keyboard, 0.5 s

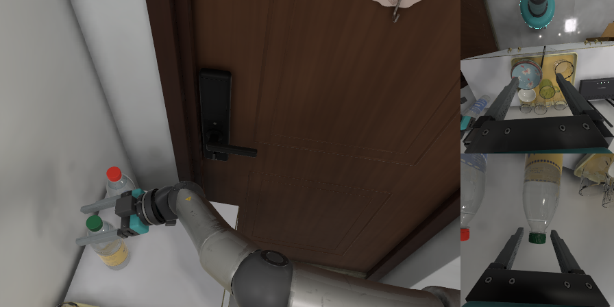R -279 732 309, -92 37 -8, 8 0 -100, 58. L -53 650 3, 0 100 0, -17 0 -99, 80. Camera 949, 2 83 56, 100 -2 0

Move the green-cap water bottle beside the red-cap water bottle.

R> d68 r34 w5
